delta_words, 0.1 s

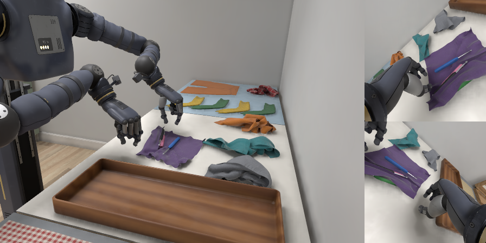R -151 345 757, 3 100 -2, 94 -3 -34, 14, tips 15 26 124, 15 67 125, 6 44 75, -10 40 66, -21 39 59. L -28 338 933, 3 100 -1, -95 4 30, 14, tips 15 -26 124, 15 -67 125, 6 -44 74, -10 -40 66, -21 -39 59. Base. Camera 401, 1 34 94, 100 -4 0

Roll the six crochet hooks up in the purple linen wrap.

R right 0t500501500i500500500m500500500r500500500l500500500 L left 15 up 2 away 23 ccw 1 open 3t500502500i500498500m500500500l500500500 B500500500
